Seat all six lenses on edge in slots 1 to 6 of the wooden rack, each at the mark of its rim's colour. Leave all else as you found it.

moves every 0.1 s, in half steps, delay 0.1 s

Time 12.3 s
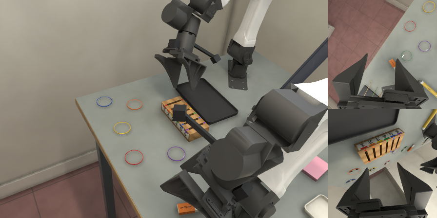C541 R523633424481574436555454430075 L510619333449586509555524580075

hold
R494502492504502501500 L500500492500496500500
R487508480510504503500 L502500480500488500500
R475516462517508507500 L502500463500476500500
R468522443524512511500 L505498447500468500500
R464526429527516516500 L508498442500466500500
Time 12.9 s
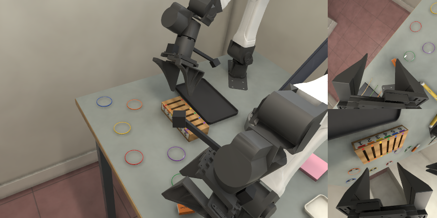C541 R521635419476579443553461425075 L511619328449586503546525585075

R466528422526518518500 L511500447500468500500
R472526415523518521500 L510500459500474500500
R483524408520516524500 L508498471502482501500
R492524404515516527500 L507498483502488501500
R498528406511516528500 L504498493500494500500
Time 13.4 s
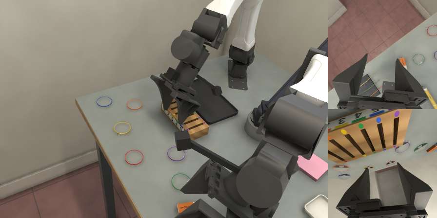C541 R514642399455582464545487412075 L513619317449586492526524594075

R504528414507514527500 L501498498
R509524424504512524500
R511522441501510519500
R508520459501506513500
R505516476
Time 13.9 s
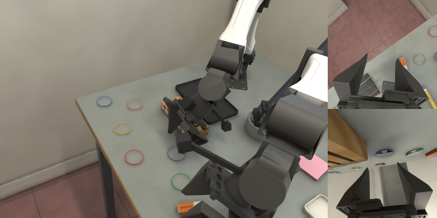C541 R516648381436572474537499407075 L513619317450586491525524594075

R501508488
hold
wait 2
R500518494496502501500
R502534494494502498500
R502536499496500499500
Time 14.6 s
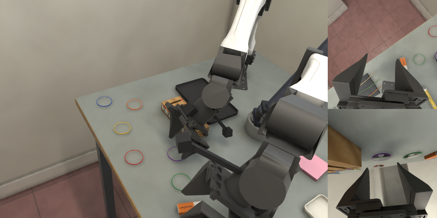C541 R516650379435571474536499407075 L513619317450586491525524594075

R505526497
R504516499
hold
R501508502
R502506501501500498491
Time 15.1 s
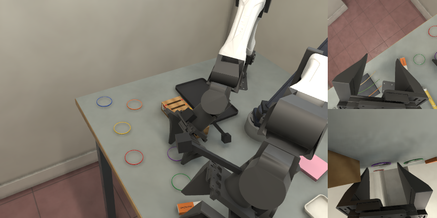C541 R517655379435571472536497407075 L513619317450586491525524594075

R502508501
hold
R504508501
hold
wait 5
R502506501500500500480
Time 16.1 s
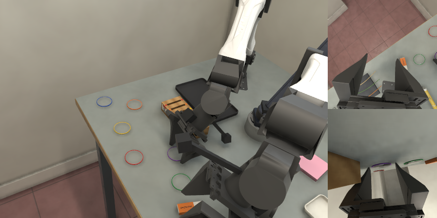C541 R516655379435571473536497407066 L513619317450586491525524594075

hold
R501508502
R501508502501500498493
hold
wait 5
R504480501501500498504
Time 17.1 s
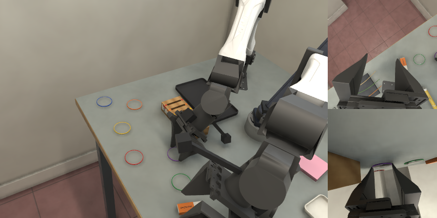C541 R516655379435570473536497407049 L513619317450586491525524594075

R506454502501500496500
R507436506495504488500
R508432509488510478500
R511442513483516470500
R512456518482520468500
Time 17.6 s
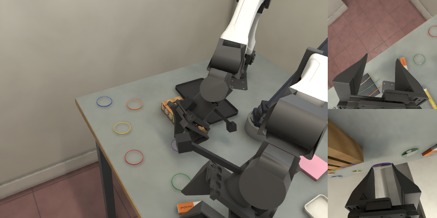C541 R518645382442577474531491405049 L513619317450586491525524594075

R513468518484520468500
R513474518484522468500
R515476515484522468500
R515476515484522468500
R515478513486522469500
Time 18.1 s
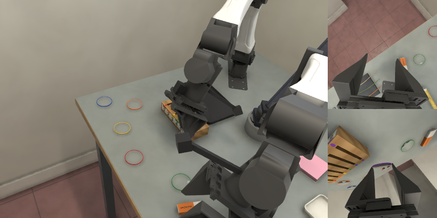C541 R522640387461588473509475404049 L513619317450586491525524594075

R515484513486524469500
R515486513486524467500
R515488515488524470500
R516488517490526468500
R517488515490526470500
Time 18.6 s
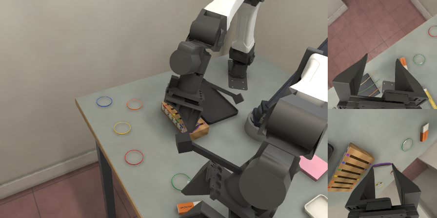C541 R526639390480594471482467407049 L513619317450586491525524594075

R515488515488526468500
R515490515490526468500
R513492514490526468500
R511494513492526469500
R511494513492526469500
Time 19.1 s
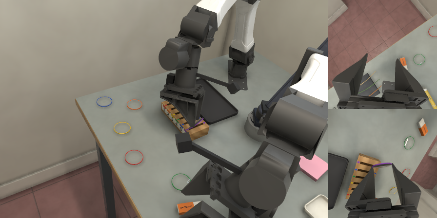C541 R529638394499594467454470417049 L513619317450586491525524594075

R511494512492526469500
R511496512492526469500
R509496511493526467500
R507494510493526467500
R507494510492528469500
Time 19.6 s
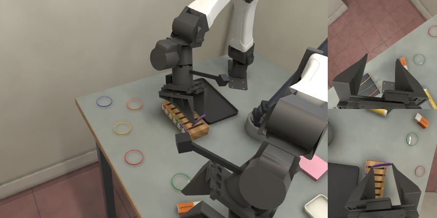C541 R531637397516590460430482431049 L513619317450586491525524594075

R507500510494528469500
R505508512495526467500
R502506509494522471500
R500504508494520476500
R501504504497516482500
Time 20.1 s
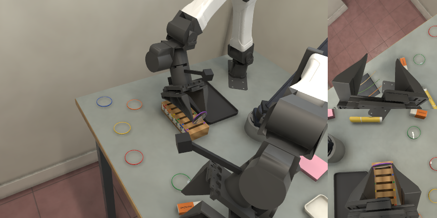C541 R532638399529583452415500448049 L513619317450586491525524594075

R499504502498512487500
R500502500
hold
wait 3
R496508501497500495500
R492516500498500491500
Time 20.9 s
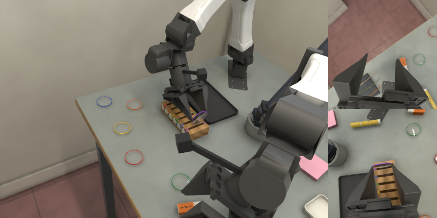C541 R532639400532580450412506453049 L513619317450586491525524594075

R494522500
R498522499
R498522499
R498524501
R499522502
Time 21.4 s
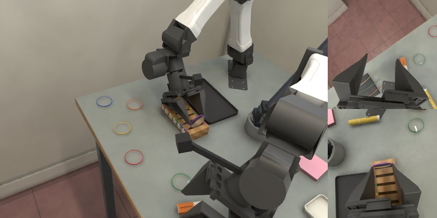C541 R531643400535579449412508453049 L513619317450586491525524594075

R501514502
R500506500
R500504500
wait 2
R500504500499500498510
R500504500499500498509
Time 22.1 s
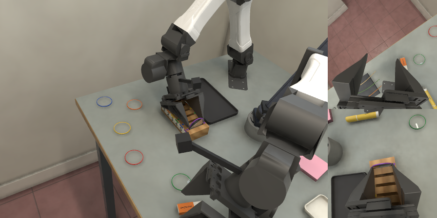C541 R531646400535579449412508453049 L513619317450586491525524594075

hold
hold
hold
hold
R499480502
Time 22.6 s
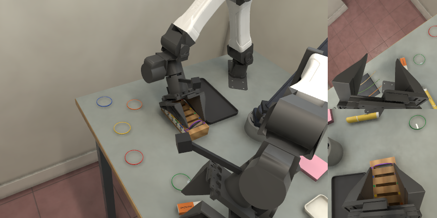C541 R531646400535578449412509453058 L513619317450586491525524594075

R498456501501500502500
R480442505507498512500
R456446510512494522517
R442464513518492530500
R437488517522490531500
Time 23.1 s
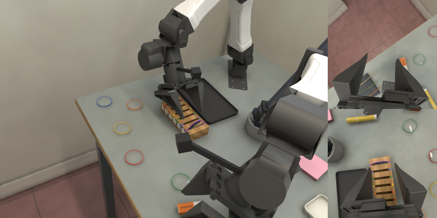C541 R526636402529584455413503451073 L513619317450586491525524594075

R436508519525490530500
R434518521527490530500
R436516521527490530500
R431510524527492529500
R425510529527492529500
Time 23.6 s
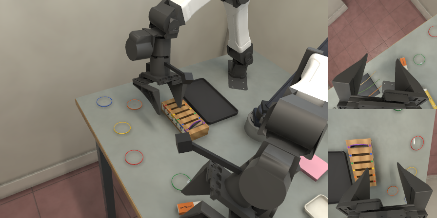C541 R510638405506597475418491444075 L513619317450586491525524594075

R427514531529490529500
R428516536530492527500
R425514537532492526500
R426512539532492526500
R430512540532492526500
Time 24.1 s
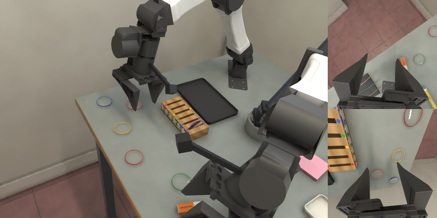C541 R492641413483598498425486435075 L513619317450586491525524594075

R434512542533494524500
R430512540533494524500
R430512540533496524500
R432512541535496524500
R435516540535498522500
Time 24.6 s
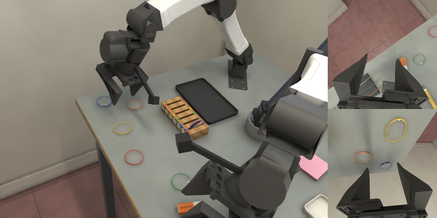C541 R475643422462590523431490428075 L513619317450586491525524594075

R436524542536498521500
R443526538532500519500
R453522534527500516500
R464518525520500512500
R474518518514500508500
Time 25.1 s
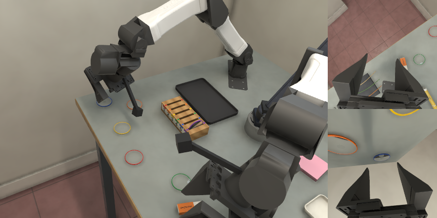C541 R462648431449573544433498426075 L513619317450586491525524594075

R487514509
R495508505
hold
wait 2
R496522507501500496500
R493538510
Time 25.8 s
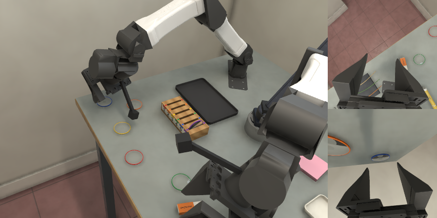C541 R460649432446570547433499426075 L513619317450586491525524594075

R495540509501500496500
R498530506
hold
hold
R499510502501500498491
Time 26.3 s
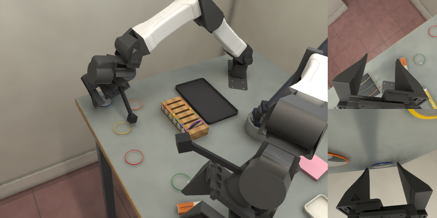C541 R459655434447570548433500426075 L513619317450586491525524594075

hold
R502510501
hold
hold
R501512504
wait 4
R502504499502500501500
R501498496501500502500
R501498498
R501498498499500502500
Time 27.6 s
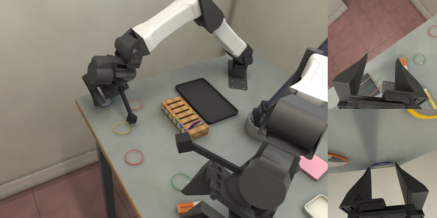C541 R459654433447570548433500426066 L513619317450586491525524594075

R501498498499500502480
hold
hold
R502496499502500501493
hold
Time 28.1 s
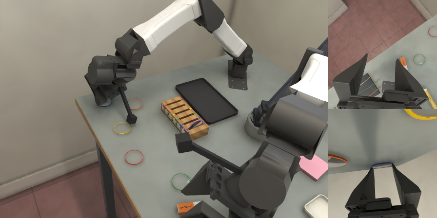C541 R459655433446570548433499426049 L513619317450586491525524594075

hold
R498496499499500502500
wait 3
R498468499499500502504
R502444499498500499500
R519438483485500494500
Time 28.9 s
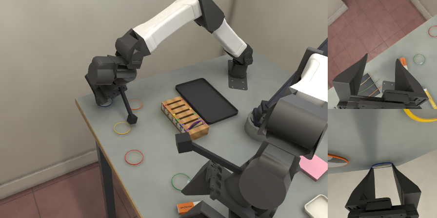C541 R459654434447569548433500426049 L513619317450586491525524594075

R538450469473500486500
R553462461466500482500
R555470460466500482500
R558474464466502480500
R562478466467504478500
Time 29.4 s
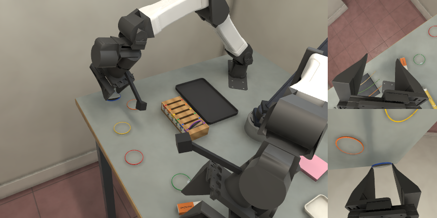C541 R468645427457584533432494427049 L513619317450586491525524594075

R569482463467504476500
R571484464467504476500
R571484468467506476500
R574482467467506476500
R574482467470506475500
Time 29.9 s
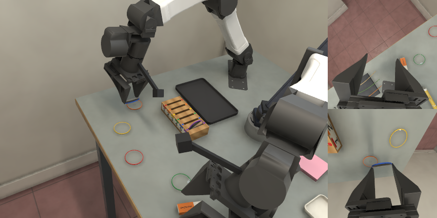C541 R484641420476597509428489432049 L513619317450586491525524594075

R573484469470508475500
R572486475470510473500
R574486473472508473500
R570484472472508473500
R565484477472510473500
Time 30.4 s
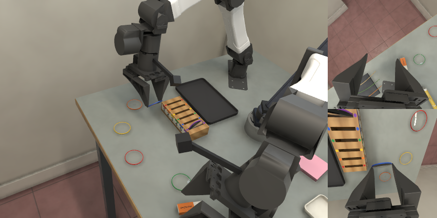C541 R502639413499599486421491439049 L513619317450586491525524594075

R565486475470510473500
R565490475473510471500
R563498476473512471500
R555506482475512472500
R552510486476510474500
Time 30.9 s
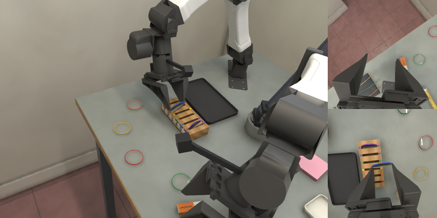C541 R518637408521591464415499448049 L513619317450586491525524594075

R541506487479508478500
R530504490484506483500
R519502493489506488500
R509500496
hold
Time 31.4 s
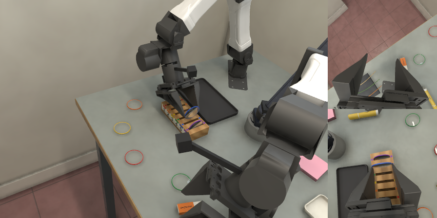C541 R528640406534580450412508453049 L513619317450586491525524594075

hold
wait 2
R502498494496500501500
R505504491495500503500
R499512496
R498520499498502499500
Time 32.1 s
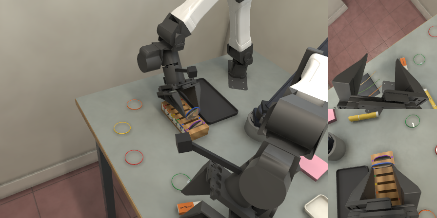C541 R529641405534579449412507453049 L513619317450586491525524594075

R500520500
R502518501
R502514501
R500510500
R500508500
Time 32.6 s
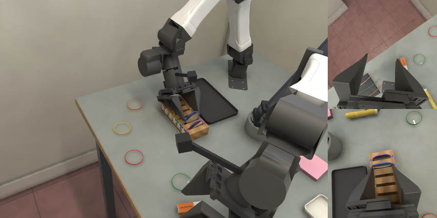C541 R528645405533579448412507454049 L513619317449586491525524594075

R500504500
hold
hold
R500502500500500500510
R500502500500500500509
hold
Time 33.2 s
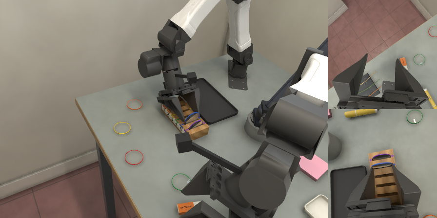C541 R529646405533579448412507453056 L513619317450586491525524594075

hold
R499502502
hold
hold
R500476500
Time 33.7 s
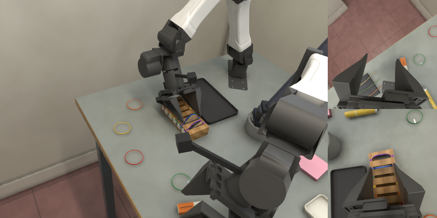C541 R528646405533579448412507454058 L513619317450586491525524594075

R500450500500498500500
R497440495497490510500
R495448488495482519517
R497464482494476527500
R499474481496472530500
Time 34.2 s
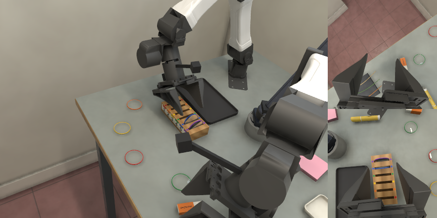C541 R528636404532580450415500447075 L513619317449586491525524594075

R499478481496470530500
R497480480496470530500
R496484478496470530500
R498490479498470530500
R498496479498470529500
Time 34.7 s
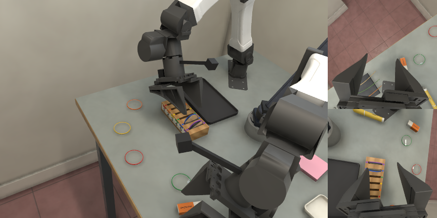C541 R528631399522585452434477428075 L513619317450586491525524594075

R496498478498470529500
R492498477498470529500
R493496475498470530500
R491500474498470530500
R491502474498470530500
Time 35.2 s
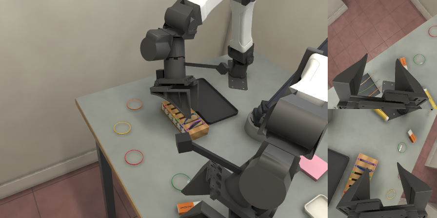C541 R527630393513588455461463416075 L513619317450586491525524594075

R489504474498470530500
R489506472498470530500
R490510470498470530500
R490514470498470530500
R490516468498472530500
